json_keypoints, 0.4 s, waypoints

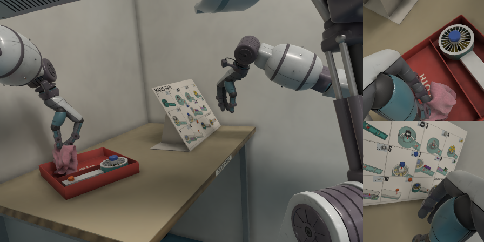R 614 -36 160, 1 0 -100, 99 17 1, 32, tips 22 32 153, 30 84 155, 6 84 154. L 548 604 113, -16 32 -93, -45 82 36, 0, tips 21 -49 152, 29 -67 154, 6 -63 152. Base. Camera -432 378 358, 96 -20 -21, -22 -97 -8
{"right": {"points": [612.2, -36.2, 279.6, 587.9, -40.8, 159.3, 639.1, -31.9, 159.9], "thumb": [21.6, 31.8, 153.4], "index": [30.3, 84.1, 154.9], "middle": [5.9, 84.3, 154.2]}, "left": {"points": [567.5, 565.5, 225.2, 543.5, 612.6, 117.0, 552.4, 596.2, 109.7], "thumb": [20.8, -49.0, 151.7], "index": [29.0, -67.2, 154.3], "middle": [6.1, -63.4, 152.4]}, "base": [0.0, 0.0, 0.000]}

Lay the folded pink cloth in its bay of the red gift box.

{"right": {"points": [611.9, -36.3, 279.9, 587.6, -40.9, 159.7, 638.8, -32.0, 160.2], "thumb": [21.3, 31.4, 153.6], "index": [30.2, 84.1, 154.9], "middle": [5.8, 84.5, 154.5]}, "left": {"points": [595.3, 515.5, 176.6, 569.4, 565.8, 70.3, 578.2, 549.7, 62.4], "thumb": [23.4, -63.4, 146.5], "index": [28.8, -55.6, 149.9], "middle": [6.4, -61.8, 151.6]}, "base": [0.1, 0.0, 0.000]}
